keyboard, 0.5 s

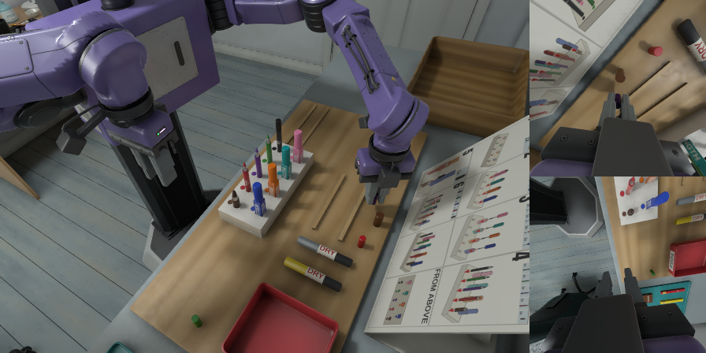R -204 385 365, 0 100 0, 86 0 -51, 25. L 192 551 424, 0 100 0, -100 0 -4, 12. Base. Camera 610, -6 74 67, 100 7 0

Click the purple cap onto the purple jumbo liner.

L> a98 r78 w33 e13 x12
